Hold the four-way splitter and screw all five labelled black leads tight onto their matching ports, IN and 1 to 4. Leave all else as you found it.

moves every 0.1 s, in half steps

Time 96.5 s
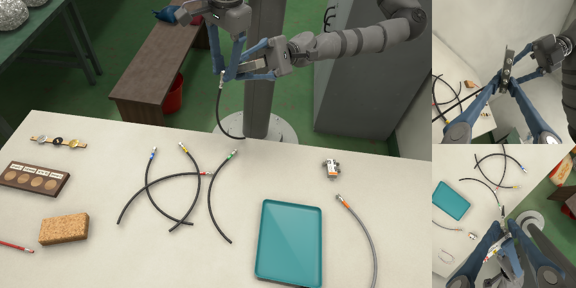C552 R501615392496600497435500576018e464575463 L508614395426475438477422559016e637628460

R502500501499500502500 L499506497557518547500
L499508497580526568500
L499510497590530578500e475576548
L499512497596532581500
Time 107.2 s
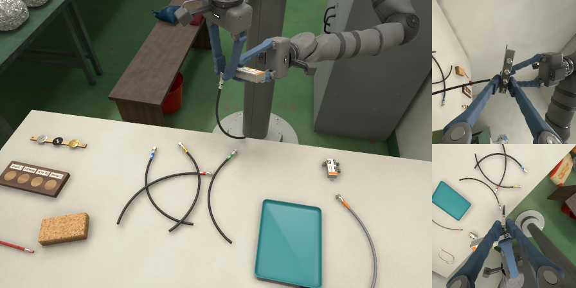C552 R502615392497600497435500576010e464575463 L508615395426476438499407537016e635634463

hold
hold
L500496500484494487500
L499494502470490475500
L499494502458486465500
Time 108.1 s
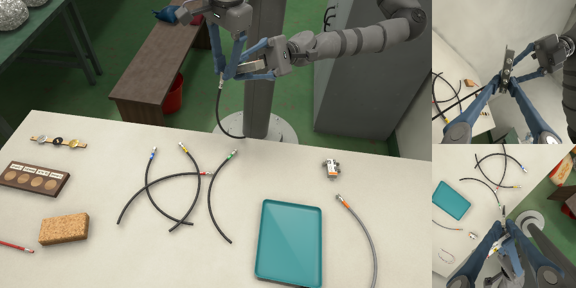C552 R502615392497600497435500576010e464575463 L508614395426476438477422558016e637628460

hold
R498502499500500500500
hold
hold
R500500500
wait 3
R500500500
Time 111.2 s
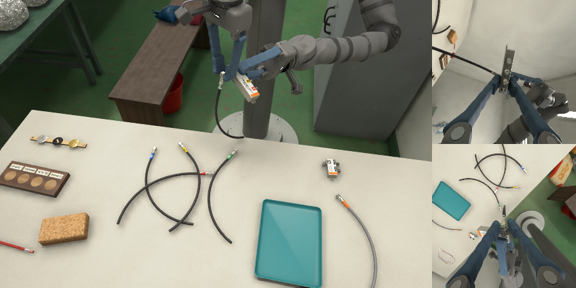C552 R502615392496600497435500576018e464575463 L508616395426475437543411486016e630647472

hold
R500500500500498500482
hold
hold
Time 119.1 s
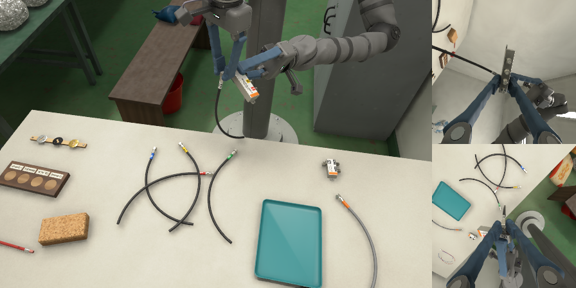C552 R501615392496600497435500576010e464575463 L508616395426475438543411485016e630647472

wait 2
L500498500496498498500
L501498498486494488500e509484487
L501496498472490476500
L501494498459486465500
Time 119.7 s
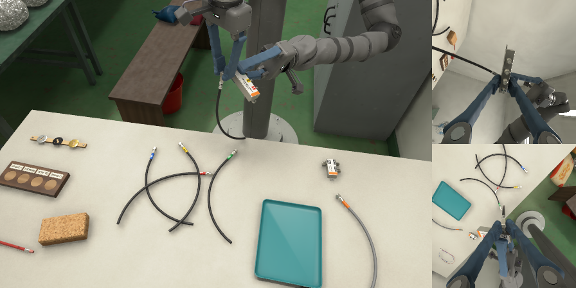C552 R501615392497600496435501576010e463575463 L508616395426475438540409490016e630646471

L501494498454486463500
L500494500464488470500
R500500500502500501500
L500496500
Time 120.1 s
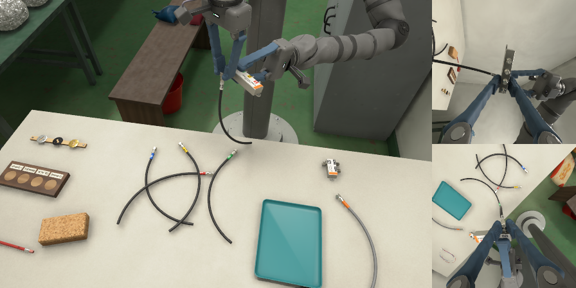C552 R502615392497600496435501576010e463575463 L508616395426475438524404509016e633641468

R499502502
hold
hold
hold
L501496498484494487500
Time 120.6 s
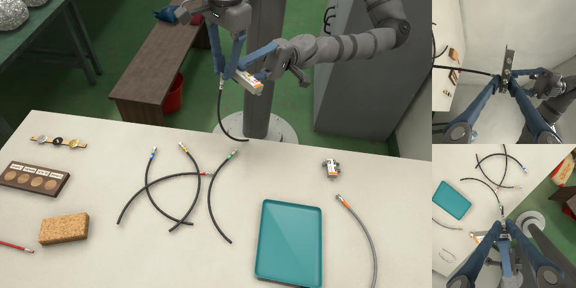C552 R502615392497600496435501576010e463575463 L508616395426475438523403511016e633641468

L500494500470490475500
L502492501458486465500
L502492501452484462500
R500504500 L502492501463488472500
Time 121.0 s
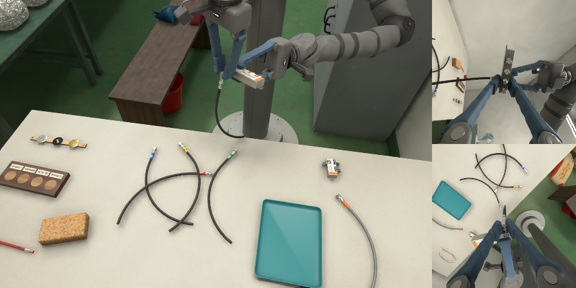C552 R502615392497600497435500576009e464575463 L508615395426476438508404528016e635636465

hold
hold
hold
hold
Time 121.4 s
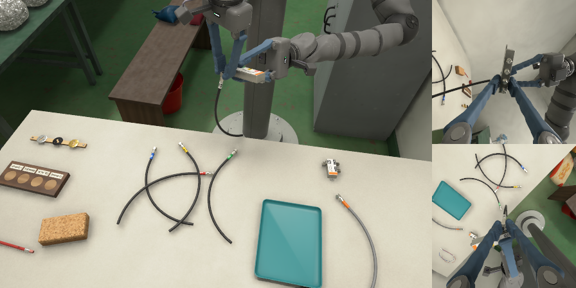C552 R502615392497600497435500576009e464575463 L508615395426475438500407537016e635635464

hold
hold
R500500500500500500500
hold
hold
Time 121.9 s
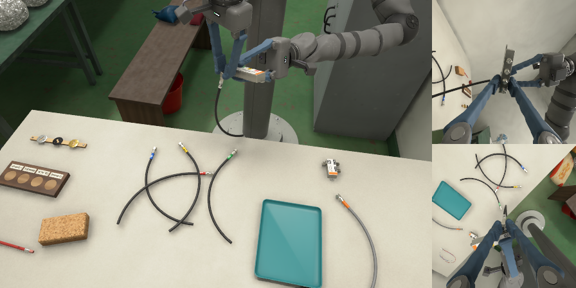C552 R502614392497600497435501576009e464574463 L508615395426475438500407537016e635635464

hold
hold
R500500500
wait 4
R500500500
hold
hold
hold
R500500500500500500510
R500500500500500500509
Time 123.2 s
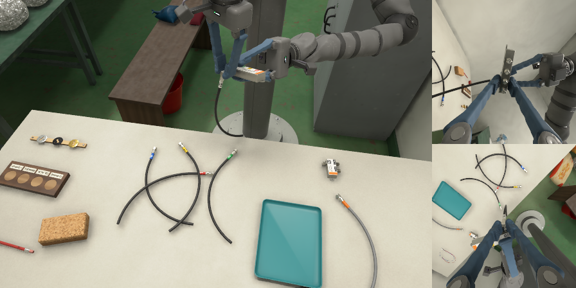C552 R502614392497600497435500576009e464574463 L508614395426475438500407537016e635635464

hold
hold
hold
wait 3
R500502500 L498502499512504508500
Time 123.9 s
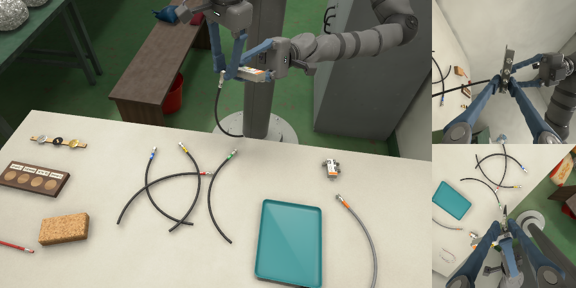C552 R502614392497600497435500576018e464574463 L508614395426475438500407537016e635635464

R497506501 L499504497536512530500
R497510501 L499508497565522554500
L496510498585528571500
R500506500500498500500 L496510498594532580500
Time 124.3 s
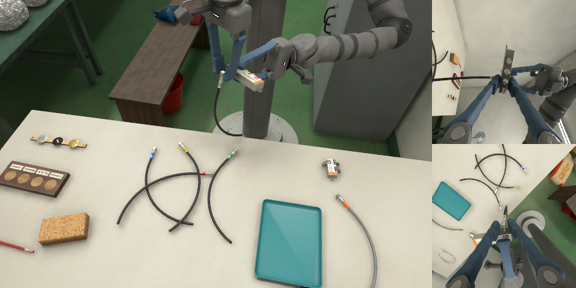C552 R501615392497600497436500576018e463575463 L508615395425475438522403512016e633641468

R502502501 L496510500597532582500
L495510502588528575500
L497508501561520552500
hold
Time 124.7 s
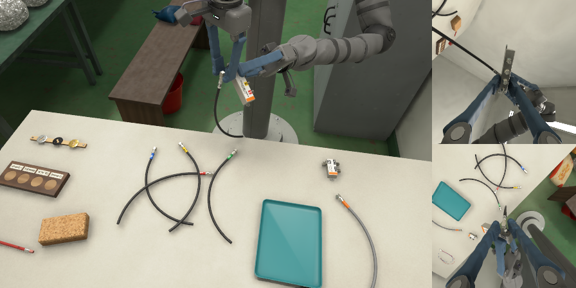C552 R501616392496600497435500576018e463575463 L507617395426475438555424465016e627650475

L498502499
hold
hold
hold
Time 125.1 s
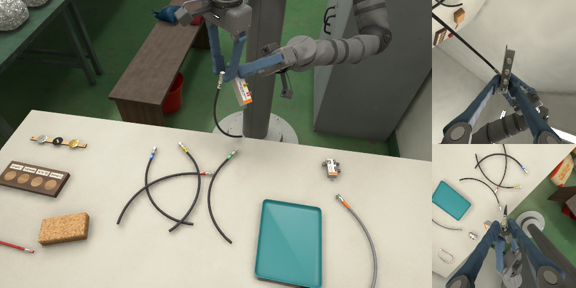C552 R501615392497600497435500576018e463575463 L507617395426474438558430459016e626652477

R500500500500500500491
R500500500500500500491
R500500500500500500491
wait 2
R502500501502500501494
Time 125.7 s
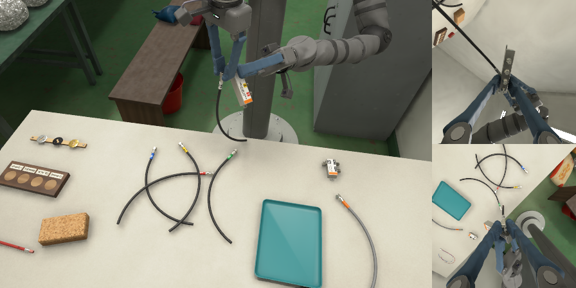C552 R501615392497600497435500576011e463575463 L507617395426474438558429460016e626652477

R502500501500500500494
R502500501500500500495
hold
hold
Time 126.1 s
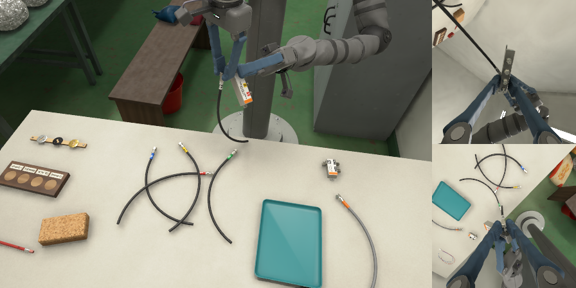C552 R501615392496600497435500576010e464575463 L507617395426474438558429460016e626652477

L501500498494498495500
L501498498478492482500
L502496496469488473500e516478481
L502496496472490476500e515480481
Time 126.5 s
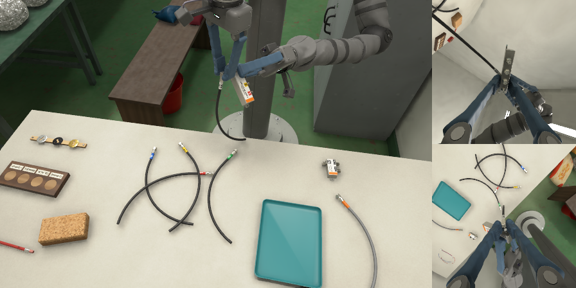C552 R502615392496600497435500576010e464575463 L508617395426474438555423467016e627651476

hold
hold
hold
hold
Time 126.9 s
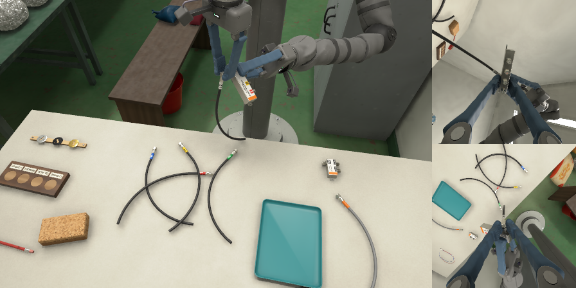C552 R502615392497600496435501576010e463575463 L508617395426474438550417474016e628649474

hold
hold
L501496498486494488500
L501496498470490475500
L501494498458486465500
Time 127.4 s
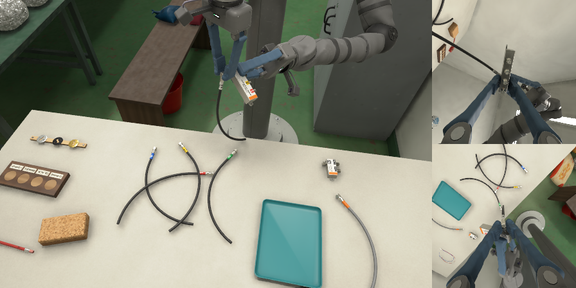C552 R502615392497600496435501576010e463575463 L508617395426475438547414479016e629648473

L501492498454484463500
L501494498465488471500
L501494498
hold
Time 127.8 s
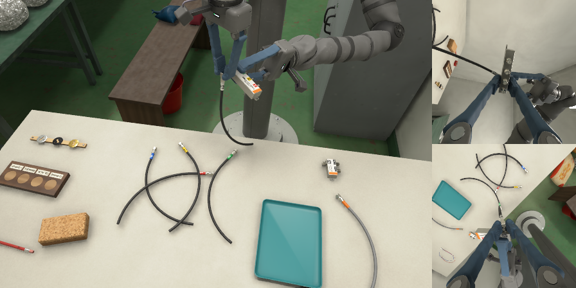C552 R502615392497600496435501576010e463575463 L508616395426475438533406499016e631644470

L501496498495498497500
hold
hold
hold
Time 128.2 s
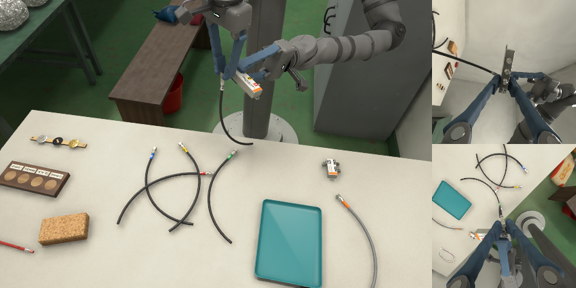C552 R502615392497600496435501576009e463575463 L508616395426475438531405501016e632644470

L500496500484494487500
L500494500470488475500
L500492500458484465500
L500492500456484464500
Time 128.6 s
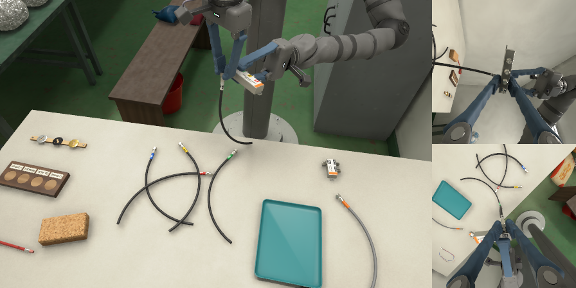C552 R502615392497600496435501576009e463575463 L508616395426475437520403515016e633641468

L500492500465488473500
hold
hold
L501494498
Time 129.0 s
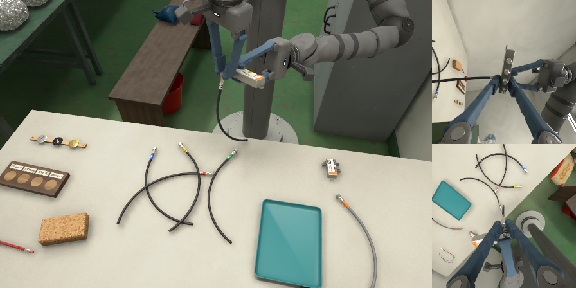C552 R502615392497600496435501576009e464575463 L508615395426475438509404527016e634638466

hold
hold
L501494498499500502500
hold
hold
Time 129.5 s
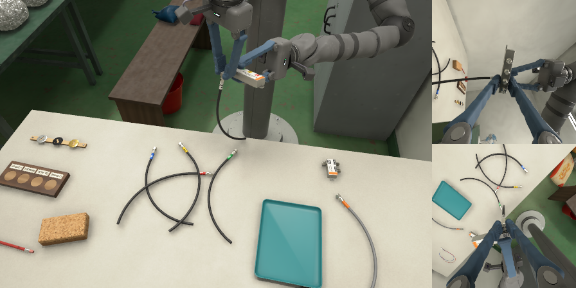C552 R502615392497600496435501576009e464575463 L508615395426475438509404528016e634638466

R500500500500500500500
hold
hold
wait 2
R500500500
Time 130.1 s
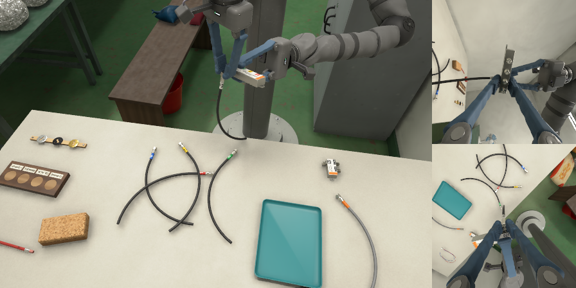C552 R502614392497600496435501576009e464575463 L508615395426475438509404528016e634638466

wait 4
R500500500
hold
hold
hold
R500500500500500500510
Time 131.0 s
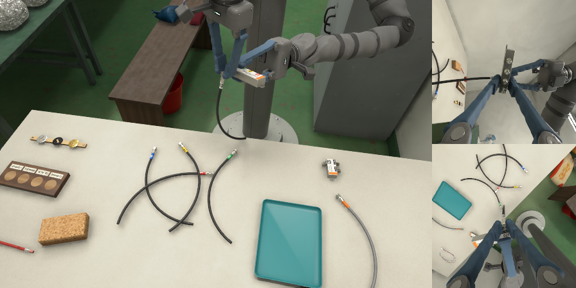C552 R502614392497600496435501576009e464574463 L508615395426475438509404528016e634638466

R500500500500500500509
hold
hold
hold
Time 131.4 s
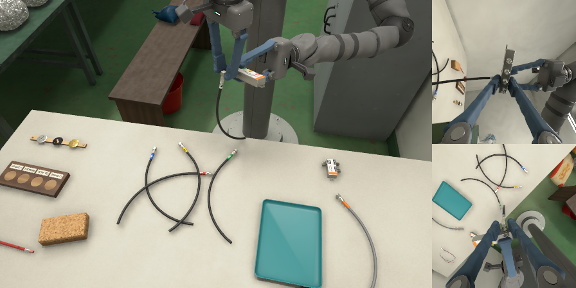C552 R502614392497600496435501576018e464574463 L508615395426474438510404528016e634638466

hold
R499502502 L498502499512504508500
R497508501502500501500 L498506499536512530500
R496514503 L496508500565522554500
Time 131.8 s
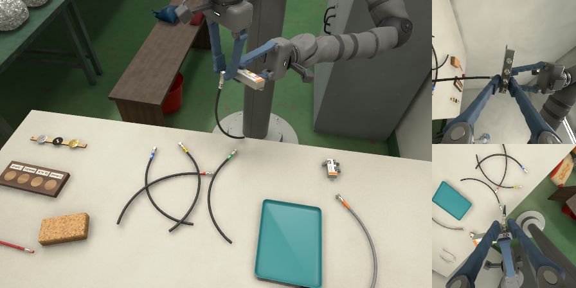C552 R502614392496600497435500576018e464574463 L508615395426475438517403519016e634639467

L496508500584528573500
L496508500592532579500
L495508502595532583500
L495510502588530575500
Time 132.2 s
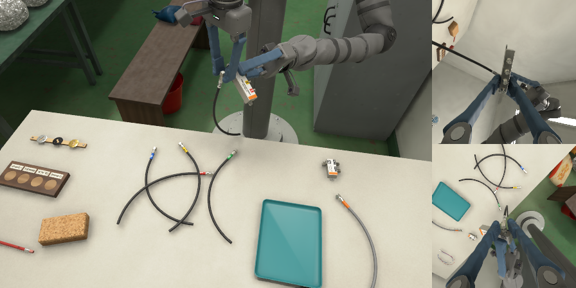C552 R501616392496600497435500576018e464575463 L508616395426474438553421470016e628649474

L495506502561520552500
L497504501535512529500
hold
L498500499504502505500
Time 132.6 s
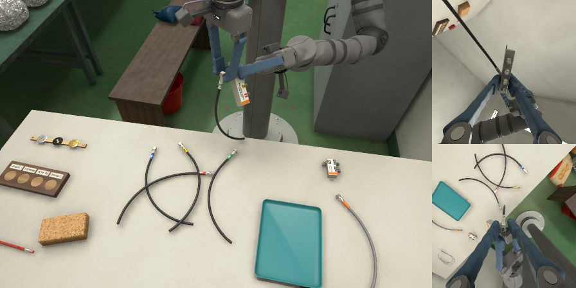C552 R502616392496600497435500576018e464575463 L507617395426474438562439451016e625654478

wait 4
R500500500500500500482
hold
hold
hold
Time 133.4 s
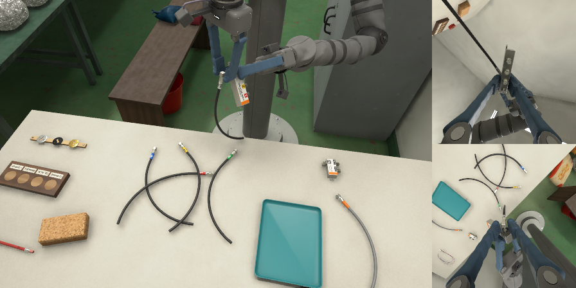C552 R501616392496600497435500576018e464575463 L507617395426474438563439451016e624654478

hold
R502500501
hold
hold
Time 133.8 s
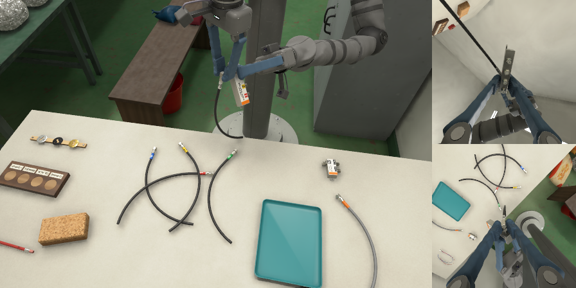C552 R501616392496600497435500576011e464575463 L507617395426474437563439451016e624654478

L500500500494498495500
L501498498478492482500
L502496496469490473500
L502496496473490477500
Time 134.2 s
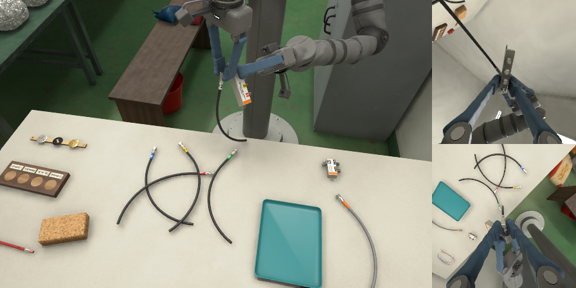C552 R501616392496600497435500576010e464575463 L507617395426474437560432458016e625653478

L501496498483494485500
hold
hold
hold
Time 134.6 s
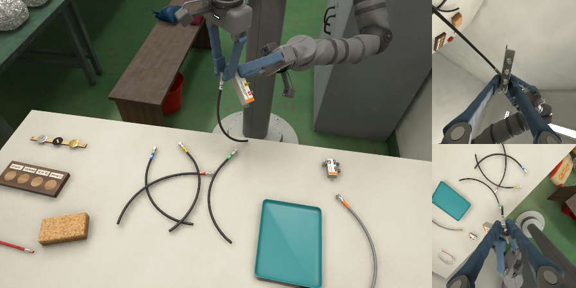C552 R502616392496600497435500576010e464575463 L508617395426475437556425465016e626652476

hold
L501498498486496488500e508488488
L501496498472490476500e514480482
L502494496459486465500e520472474
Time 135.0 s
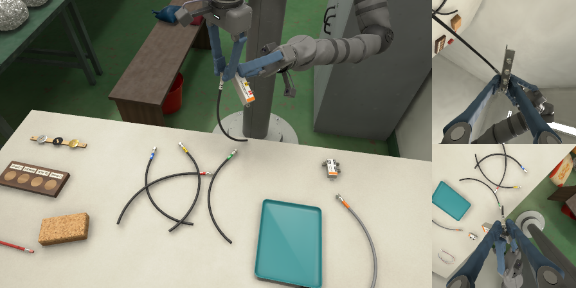C552 R502616392496600497435500576010e464575463 L508617395426475437553421469016e627650475

L502494496454484463500e520470474
L502494496464488470500e515476479
L501496498e508486488
Le503494495
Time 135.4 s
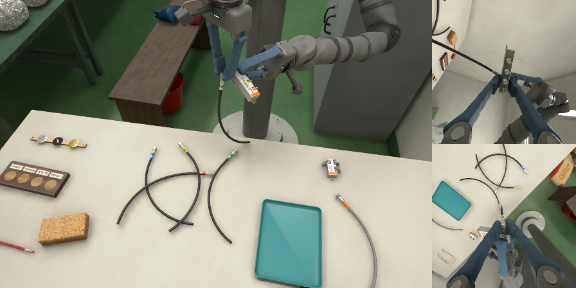C552 R502615392497600496435501576010e463575463 L508616395426475438541409488016e630647472

hold
hold
hold
hold
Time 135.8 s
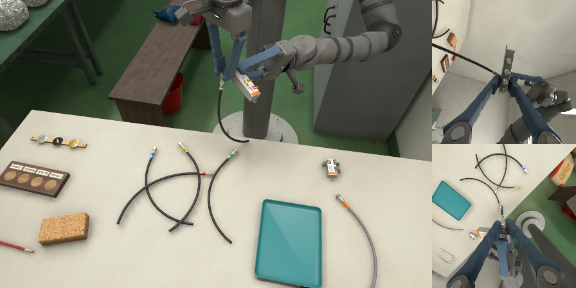C552 R502615392497600496435501576010e463575463 L508616395426475438540409490016e630646472

hold
hold
hold
R500500500500500500500
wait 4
R500500500500500500500
hold
hold
hold
R500500500500500500540
R500500500500500500540
R500500500500500500540
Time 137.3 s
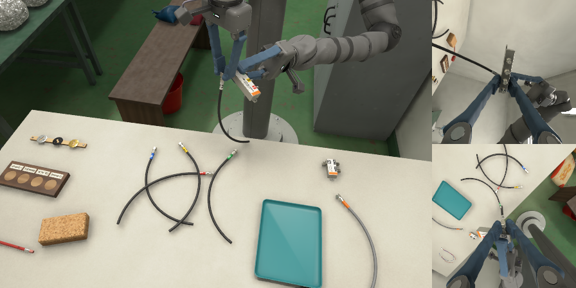C552 R502615392497600496435501576010e463575463 L508616395426475438540409490016e630646472

R500500500500500500540
R502500501500500500540
R502500501500500500540
R500500500500500500540
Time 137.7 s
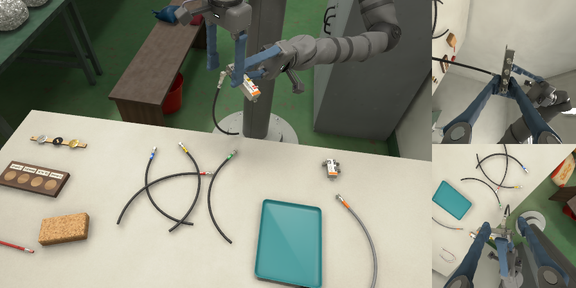C552 R502615392497600496435501576077e463575463 L508616395426474438540409491016e630646472

R500500500500500500540
R500500500500500500523
hold
hold
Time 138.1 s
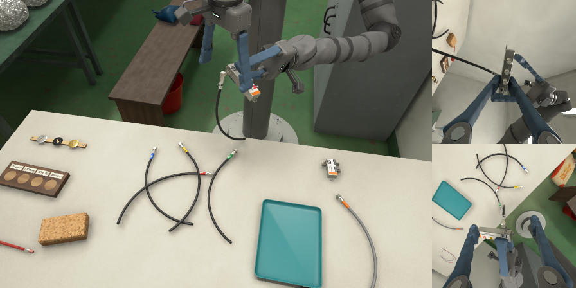C552 R502615392497600496435501576124e463575463 L508616395426474438540409491016e630646472

hold
R498494499502500501500
R496478498504502502500
R495456497
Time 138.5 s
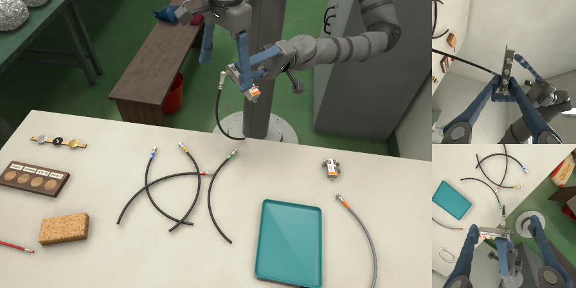C552 R502614392497600496435501576124e464575463 L508616395426474438540409491016e630646472

R499428493499502506500
R511414492493500510500 L500498500495500497500
R538420492484500519500 L500498500484494487500
R563440496478500525500 L503496499470490475500
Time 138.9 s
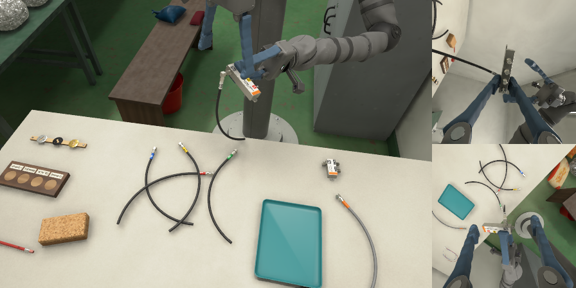C552 R503603391493600494435500576124e469566463 L508616395426474438538408493016e630646472

R568464499478500525500 L503496499461486466500
R561480500483500520500 L503494499459486465500
R538490500 L500496500471490474500
hold
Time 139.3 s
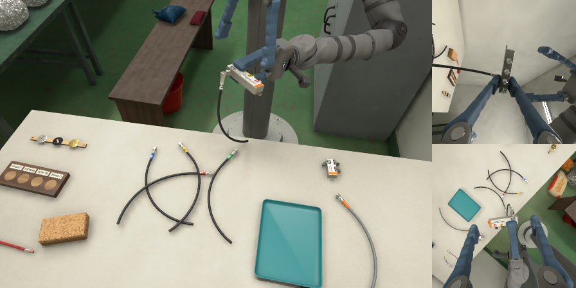C552 R512599391481597485435500576124e475563463 L508615394426474438522403513016e632642469

R509500500
hold
hold
hold
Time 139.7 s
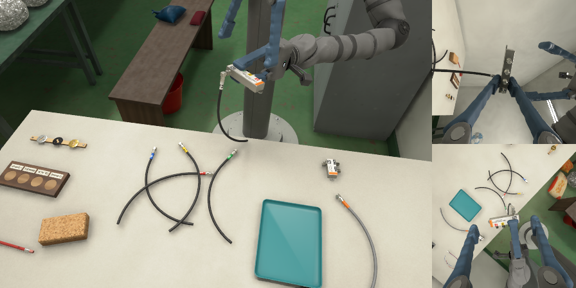C552 R513599391481597484435500576124e476562463 L508615394426475438519403516016e633641468

R500518500
R503536499
R503564499503498499500
R503580499
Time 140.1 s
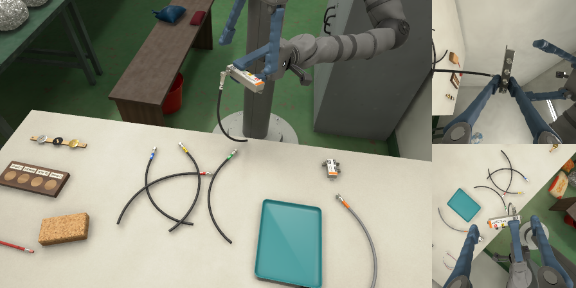C552 R513604390481597484435500576124e475565462 L508615394426475438519403516016e633641468

R501580498
R501568498
R500550500
R500536500
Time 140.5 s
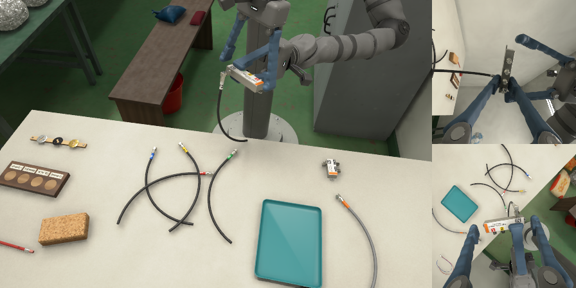C552 R514614390481597485435499576124e473572461 L508615394426475438519403516016e633641468

hold
hold
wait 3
R500500500500500500460
R500500500500500500460
